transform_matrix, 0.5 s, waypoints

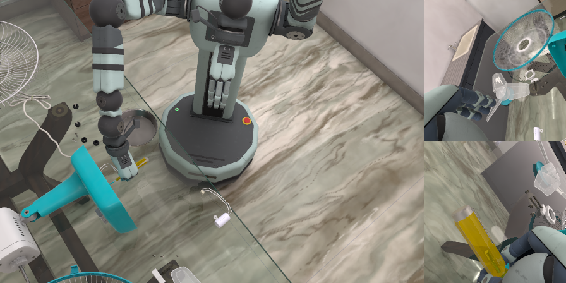R 582 -240 54, -6 -19 -98, 73 66 -17, 0, tips 13 34 103, 15 40 103, 5 39 52, -9 36 47. L 484 -18 423, 0 0 -100, -100 0 0, 81, tips 13 10 103, 18 -89 104, 3 -89 105, -11 -90 102. Camera 1059 -27 1133, -51 3 -86, -13 99 11
right matrix: -0.676 0.735 -0.055 0.582 0.730 0.658 -0.185 -0.240 -0.100 -0.166 -0.981 0.054; gripper: 0.000; thumb: 0.013 0.034 0.103; index: 0.015 0.040 0.103; middle: 0.005 0.039 0.052; ring: -0.009 0.036 0.047
left matrix: 0.000 -1.000 -0.002 0.484 -1.000 0.000 0.002 -0.018 -0.002 0.002 -1.000 0.423; gripper: 0.081; thumb: 0.013 0.010 0.103; index: 0.018 -0.089 0.104; middle: 0.003 -0.089 0.105; ring: -0.011 -0.090 0.102

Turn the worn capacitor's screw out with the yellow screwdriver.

right matrix: -0.619 0.755 0.216 0.585 0.782 0.618 0.081 -0.238 -0.072 0.219 -0.973 0.054; thumb: 0.016 0.061 0.088; index: 0.019 0.020 0.090; middle: 0.005 0.038 0.053
left matrix: 0.001 -1.000 -0.002 0.485 -1.000 -0.001 0.002 -0.019 -0.002 0.002 -1.000 0.423
